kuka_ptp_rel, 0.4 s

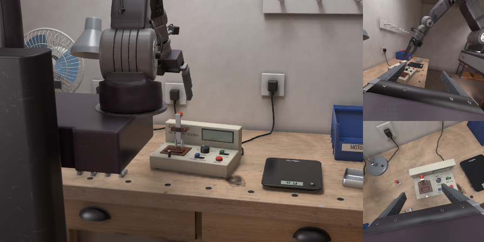R joints -9 35 106 151 -15 44, 544 -144 244, 43 -6 -90, -14 -99 0, 110. L joints 38 66 97 59 95 9, 392 164 275, 12 -99 -7, -99 -11 -9, 110. Torso joints 854. Camera -914 -518 614, 93 22 -29, 22 -97 -1

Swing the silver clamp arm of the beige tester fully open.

END
